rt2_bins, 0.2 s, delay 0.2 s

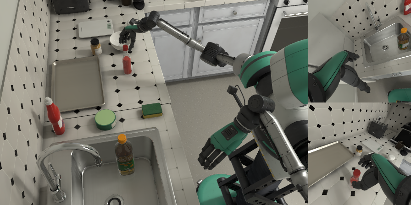R 545 -662 190, 38 19 -90, 45 -89 0, 60, tips 15 10 125, 21 85 125, 4 85 125, -12 86 122, -27 88 110. L 342 120 337, 0 0 -100, -96 -29 1, 96, tips 15 12 123, 21 -106 124, 4 -106 125, -13 -107 122, -28 -104 102. Camera 628 577 1170, -12 -64 -76, -98 19 -1

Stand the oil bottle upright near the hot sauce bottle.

0 125 143 144 127 129 129 64 128 128 128 128 128 128 128 128 128 128 128 128 128 129 128 128 128 128 128 128 128 0 128 128 128 128 128 128 128 128 128 128 128 128 128 128 128
